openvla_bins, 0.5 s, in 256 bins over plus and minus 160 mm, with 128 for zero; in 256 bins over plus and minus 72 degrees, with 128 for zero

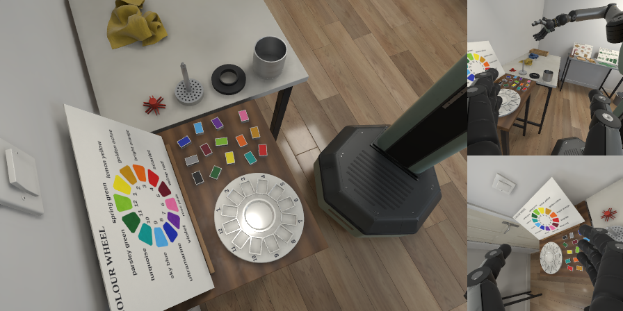R -29 -319 520, -48 85 19, -27 -35 90, 100, tips 0 -61 146, 23 57 147, 0 57 147, -23 57 147. L 385 147 394, -54 -75 38, 83 -54 11, 126, tips 0 76 145, 23 -74 147, 0 -74 147, -23 -74 147. Camera 748, 0 -37 -93

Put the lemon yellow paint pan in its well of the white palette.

127 180 158 83 198 158 136 128 137 129 128 115 128 128 115 128 128 115 128 128 128 128 128 128 128 255 128 128 128 128 128 128 128 128 128 128 128 128
